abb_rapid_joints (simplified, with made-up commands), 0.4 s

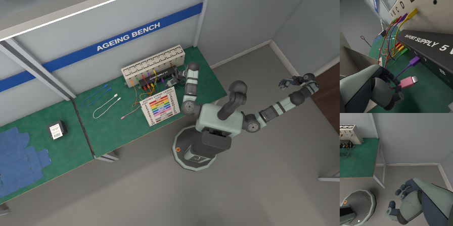R joints 137 38 -28 61 -63 -72 21, 446 -426 1153, -57 43 -71, 82 18 -55, 10, tips 15 24 91, 14 56 92, 5 36 62, -8 34 55. L joints 99 6 -5 87 35 -28 120, 400 422 841, 9 15 -98, 73 -68 -4, 0, tips 12 -31 90, 16 -43 92, 5 -38 53, -8 -37 47. Torso joints 826. Base. Camera -381 260 2523, 29 5 -95, 24 -97 2
T_ROB_R: MoveAbsJ [137.5,38.0,-28.2,61.5,-63.0,-72.2,20.8], v10, fine, tool0;
T_ROB_R: g_MoveTo 9.7;
T_ROB_R: Set_thumb [14.7,23.7,90.7];
T_ROB_R: Set_index [14.3,55.6,92.1];
T_ROB_R: Set_middle [5.3,36.4,62.2];
T_ROB_R: Set_ring [-8.2,33.9,55.4];
T_ROB_L: MoveAbsJ [98.8,6.4,-5.5,86.6,35.0,-27.5,120.1], v10, fine, tool0;
T_ROB_L: g_MoveTo 0.0;
T_ROB_L: Set_thumb [12.2,-31.3,90.4];
T_ROB_L: Set_index [16.0,-43.2,92.2];
T_ROB_L: Set_middle [5.4,-38.0,52.5];
T_ROB_L: Set_ring [-8.3,-36.5,46.6];
Set_torso [826.4];
Set_base [0.0,0.0,0.0];

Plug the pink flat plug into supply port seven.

T_ROB_R: MoveAbsJ [137.4,38.0,-28.0,61.4,-62.9,-72.3,20.8], v10, fine, tool0;
T_ROB_R: g_MoveTo 9.5;
T_ROB_R: Set_index [14.2,55.3,92.1];
T_ROB_R: Set_middle [5.0,36.2,61.9];
T_ROB_R: Set_ring [-8.2,34.0,55.1];
T_ROB_L: MoveAbsJ [97.1,6.5,-5.4,84.5,34.9,-28.1,120.3], v30, fine, tool0;
T_ROB_L: g_MoveTo 0.2;
T_ROB_L: Set_thumb [15.0,-36.4,88.0];
T_ROB_L: Set_index [17.2,-37.3,88.3];
T_ROB_L: Set_middle [5.4,-38.0,53.5];
T_ROB_L: Set_ring [-8.3,-36.3,46.8];
Set_base [0.0,-0.1,0.0];
